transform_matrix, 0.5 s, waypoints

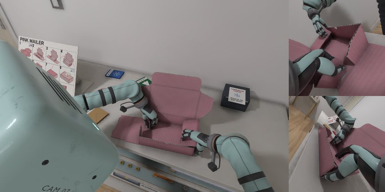R 489 -165 52, 14 25 -96, 46 84 29, 60, tips 15 3 104, 17 73 105, 4 78 105. L 554 29 15, 0 0 -100, 9 100 0, 0, tips 23 -34 103, 18 -41 105, 5 -35 101. Base. Camera 41 -171 691, 68 30 -67, 38 -92 -3
right matrix: -0.877 0.460 0.135 0.489 0.480 0.840 0.255 -0.165 0.004 0.289 -0.957 0.052; gripper: 0.060; thumb: 0.015 0.003 0.104; index: 0.017 0.073 0.105; middle: 0.004 0.078 0.105
left matrix: -0.996 0.087 0.000 0.554 0.087 0.996 0.000 0.029 0.000 0.000 -1.000 0.015; gripper: 0.000; thumb: 0.023 -0.034 0.103; index: 0.018 -0.041 0.105; middle: 0.005 -0.035 0.101
base: 0.000 0.000 0.000

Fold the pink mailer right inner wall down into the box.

right matrix: -0.985 0.169 0.037 0.512 0.173 0.958 0.229 -0.154 0.003 0.232 -0.973 0.033; gripper: 0.043; thumb: 0.013 0.016 0.104; index: 0.017 0.067 0.105; middle: 0.004 0.075 0.105
left matrix: -0.997 0.083 -0.002 0.554 0.083 0.997 0.004 0.030 0.002 0.004 -1.000 0.010; thumb: 0.021 -0.065 0.084; index: 0.015 -0.018 0.091; middle: 0.004 -0.032 0.099
